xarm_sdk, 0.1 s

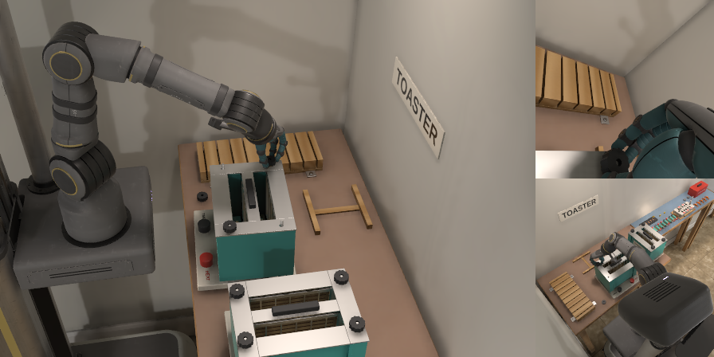R 442 -3 169, -1 0 -100, 70 71 0, 19, tips 11 23 104, 18 55 105, 3 54 105. Base. Camera 256 -1022 1009, 13 75 -65, 98 -17 0
arm.set_servo_cartesian([441.8, -2.6, 169.1, -179.7, -0.3, 135.4])
arm.set_gripper_position(195)
arm.move_thumb(11.2, 23.3, 104.3)
arm.move_index(18.1, 54.7, 105.3)
arm.move_middle(3.3, 54.2, 104.6)
base.move(0.0, 0.0, 0.0)

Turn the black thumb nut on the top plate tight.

arm.set_servo_cartesian([441.3, -3.0, 170.1, -179.8, -0.2, 98.4])
arm.set_gripper_position(35)
arm.move_thumb(15.1, 43.1, 98.3)
arm.move_index(17.2, 42.6, 101.2)
arm.move_middle(3.3, 51.0, 103.5)
base.move(-0.1, 0.0, 0.0)
